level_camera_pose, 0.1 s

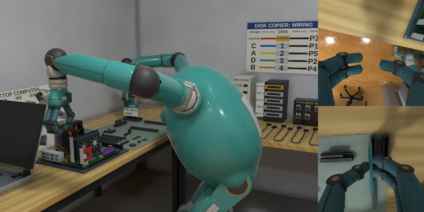R -187 397 2093, 1 100 0, 48 -1 88, 1, tips 0 -10 145, 12 9 146, -12 8 146. L -319 306 1128, 0 100 0, 33 0 95, 27, tips 0 23 129, 12 -21 130, -12 -22 130. Base. Camera 500, 0 19 98, 100 1 0
R453599773501600500548499588001t500500500i500500500m500500500 L420576532500600500533500595027t500500500i500500500m500500500 B500500500

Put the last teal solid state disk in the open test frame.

R457596762501600500548499588000t500521489i500484492m500483491
